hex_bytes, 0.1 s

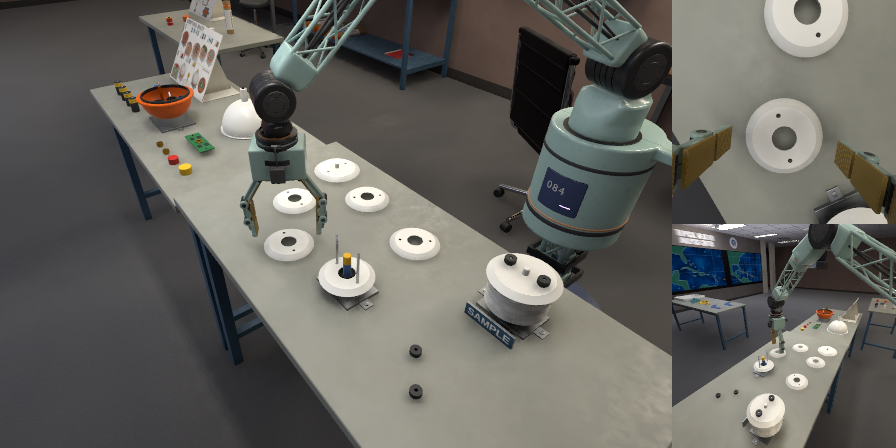R -128 673 849, 1 100 0, 100 -1 3, 146. Camera 729, -1 61 79, 100 1 0

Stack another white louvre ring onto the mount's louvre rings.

8027FF8008008008002C6
